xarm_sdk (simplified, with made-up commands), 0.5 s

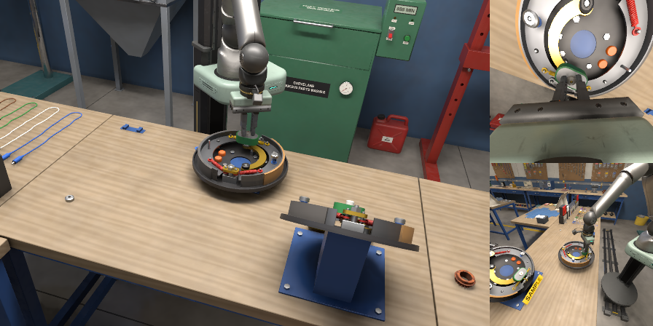R 451 -238 910, 0 0 -100, -37 -93 0, 16. Base. Camera 1275 -892 1507, -65 51 -56, 58 81 7
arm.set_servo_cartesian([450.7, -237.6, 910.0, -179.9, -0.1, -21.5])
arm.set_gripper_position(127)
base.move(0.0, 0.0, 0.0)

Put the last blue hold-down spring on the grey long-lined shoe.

arm.set_servo_cartesian([448.6, -239.5, 925.8, -179.9, -0.1, -21.2])
arm.set_gripper_position(243)
base.move(0.2, 0.1, 0.0)
